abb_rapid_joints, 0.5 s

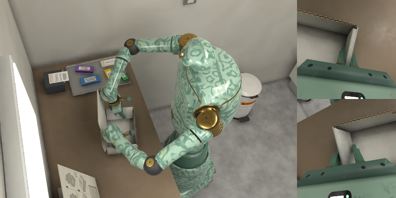R joints 81 22 -104 82 128 -92 86, 411 -88 37, -37 6 -93, 3 100 6, 36. L joints 69 28 -87 83 123 -112 91, 409 143 26, -38 1 -92, 1 100 0, 9. Torso joints 383. Base. Camera 492 993 1705, -12 -57 -81, -99 13 5
T_ROB_R: MoveAbsJ [81.1,21.5,-103.6,81.6,128.2,-92.4,85.8], vmax, fine, tool0;
T_ROB_R: g_MoveTo 36.2;
T_ROB_L: MoveAbsJ [68.8,27.5,-86.6,82.7,122.7,-111.8,91.0], vmax, fine, tool0;
T_ROB_L: g_MoveTo 8.9;
Set_torso [382.5];
Set_base [0.0,0.0,0.0];

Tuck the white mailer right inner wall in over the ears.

T_ROB_R: MoveAbsJ [81.6,19.7,-105.2,78.3,132.4,-97.0,85.7], vmax, fine, tool0;
T_ROB_R: g_MoveTo 9.9;
T_ROB_L: MoveAbsJ [68.5,26.7,-86.8,80.6,124.6,-112.6,90.0], vmax, fine, tool0;
T_ROB_L: g_MoveTo 0.0;
Set_base [0.0,-0.1,0.0];
